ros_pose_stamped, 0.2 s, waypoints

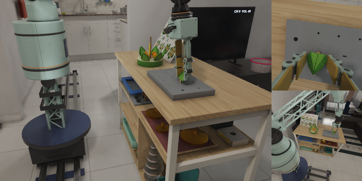R 672 -630 815, 8 -9 -99, 0 100 -10, 59. Camera 218 -1436 1119, 25 88 -40, 96 -27 0
pose: {position: {x: 0.6721, y: -0.6300, z: 0.8151}, orientation: {x: -0.003, y: 0.998, z: -0.048, w: 0.039}}
gripper: {position: 0.0593}

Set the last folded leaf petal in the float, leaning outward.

pose: {position: {x: 0.6726, y: -0.6249, z: 0.8471}, orientation: {x: 0.006, y: 0.998, z: -0.045, w: 0.042}}
gripper: {position: 0.0500}
